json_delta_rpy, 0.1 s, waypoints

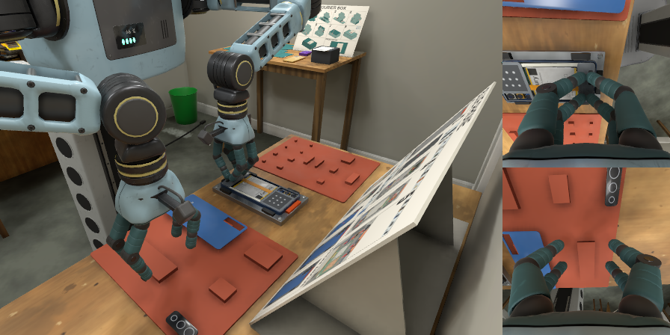R 345 -263 64, 0 0 -100, -25 -97 0, 61, tips 19 -38 131, 19 39 131, -19 38 131, -19 -39 131. L 311 10 40, 0 -1 -100, -98 21 0, 0, tips 19 7 131, 19 -8 131, -19 -8 131, -19 8 131. Base. Camera 625 -497 405, -41 76 -51, 88 47 -2

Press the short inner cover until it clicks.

{"right": {"position": {"x": 0.6, "y": 0.7, "z": 0.1}, "grip": 0.54, "thumb": {"thumb_x": 0.0, "thumb_y": -0.5, "thumb_z": -0.3}, "index": {"index_x": 0.0, "index_y": 0.5, "index_z": -0.2}, "middle": {"middle_x": 0.0, "middle_y": 0.4, "middle_z": 0.4}, "ring": {"ring_x": 0.0, "ring_y": -0.5, "ring_z": 0.2}}, "left": {"position": {"x": 0.1, "y": -0.3, "z": -3.4}, "thumb": {"thumb_x": 0.0, "thumb_y": -2.9, "thumb_z": -1.5}, "index": {"index_x": 0.0, "index_y": 4.3, "index_z": -2.0}, "middle": {"middle_x": 0.0, "middle_y": 4.9, "middle_z": -2.0}, "ring": {"ring_x": 0.0, "ring_y": -4.9, "ring_z": -2.0}}, "base": {"forward": 0.9, "left": 0.6, "turn_left": 0.0}}
